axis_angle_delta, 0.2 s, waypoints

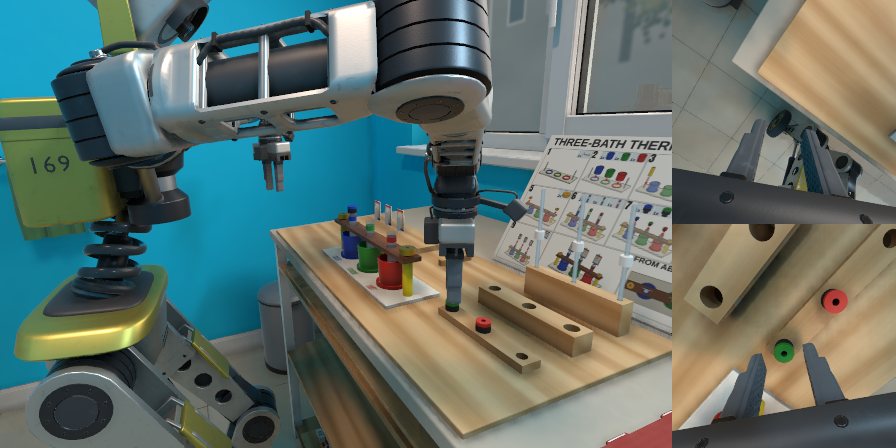R 465 -175 57, 0 0 -100, -50 -86 0, 38. L 270 410 152, 0 0 -100, 49 -87 0, 36. Base. Camera 144 -662 325, 26 93 -26, 96 -28 -5

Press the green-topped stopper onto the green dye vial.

right position: 0.0 0.0 -1.4
base: 0.0 0.0 0.0
